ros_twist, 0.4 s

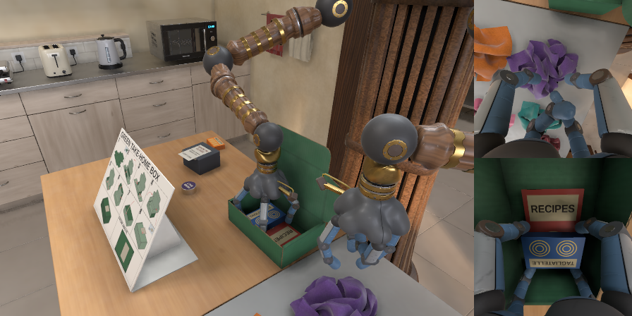R 570 -61 832, 0 0 -100, 66 -75 0, 125, tips 0 -73 179, 71 0 179, 0 71 178, -71 0 179. L 646 286 981, -1 1 -100, -69 -73 0, 0, tips 0 45 179, 45 0 179, 0 25 114, -5 0 175. Base. Camera 1117 470 1487, -55 -67 -50, -77 64 -1

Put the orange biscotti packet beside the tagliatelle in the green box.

right_twist: {linear: {x: 0.000, y: -0.001, z: 0.050}, angular: {x: 0.00, y: 0.00, z: 0.00}}
right_gripper: {position: 0.123}
right_thumb: {thumb_x: 0.000, thumb_y: 0.005, thumb_z: 0.000}
right_index: {index_x: -0.004, index_y: 0.000, index_z: 0.000}
right_middle: {middle_x: -0.001, middle_y: -0.003, middle_z: 0.000}
right_ring: {ring_x: 0.005, ring_y: 0.000, ring_z: 0.000}
left_twist: {linear: {x: 0.000, y: 0.000, z: 0.000}, angular: {x: 0.00, y: 0.00, z: 0.00}}
left_gripper: {position: 0.000}
left_thumb: {thumb_x: 0.000, thumb_y: 0.000, thumb_z: 0.000}
left_index: {index_x: 0.000, index_y: 0.000, index_z: 0.000}
left_middle: {middle_x: 0.000, middle_y: 0.000, middle_z: 0.000}
left_ring: {ring_x: 0.000, ring_y: 0.000, ring_z: 0.000}
cmd_vel: {linear: {x: 0.000, y: 0.000}, angular: {z: 0.000}}
